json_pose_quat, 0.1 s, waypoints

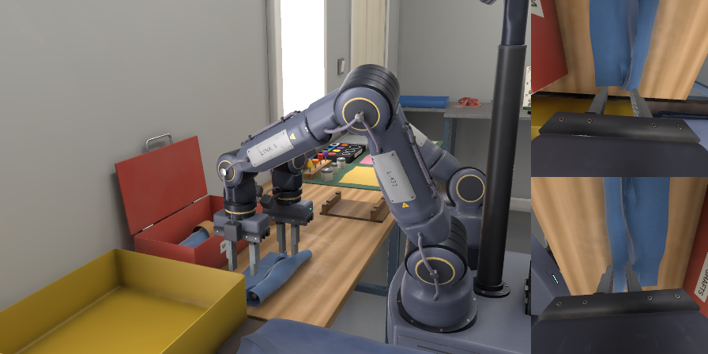R 405 137 65, 0 1 -100, 100 0 0, 21. L 440 288 80, 0 0 -100, -100 0 0, 42. Camera -61 1112 560, 45 -85 -28, -89 -46 -4
{"right": {"position": [0.405, 0.137, 0.065], "rotation": [0.002, -0.707, -0.707, -0.002], "gripper": 0.021}, "left": {"position": [0.440, 0.288, 0.080], "rotation": [0.000, -0.708, 0.706, -0.002], "gripper": 0.042}}

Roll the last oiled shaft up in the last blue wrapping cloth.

{"right": {"position": [0.403, 0.146, 0.065], "rotation": [0.001, -0.707, -0.707, 0.000], "gripper": 0.017}, "left": {"rotation": [0.001, -0.709, 0.706, 0.000], "gripper": 0.041}}
